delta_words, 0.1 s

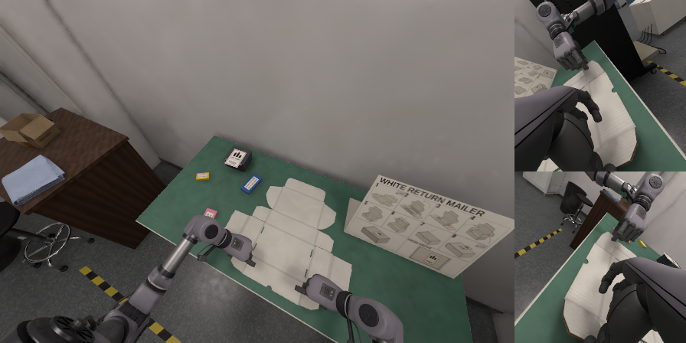R 188 751 1, -5 100 4, -86 -6 51, 39, tips 16 6 112, 24 77 110, 5 43 74, -11 40 66, -27 38 59. L -58 751 119, 6 100 -2, -93 6 35, 39, tips 15 -6 112, 24 -77 110, 5 -43 74, -11 -40 66, -27 -37 60. Base. Camera 1650, 0 81 58, 100 0 0

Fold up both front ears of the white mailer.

R left 33 up 6 away 15 tipaway 2 tipleft 4 close 18t500519492i500500500m500500500r500500500l500500500 L right 33 up 6 near 17 tipnear 2 tipright 4 close 18t500481492i500500500m500500500r500500500l500500500 B500500500
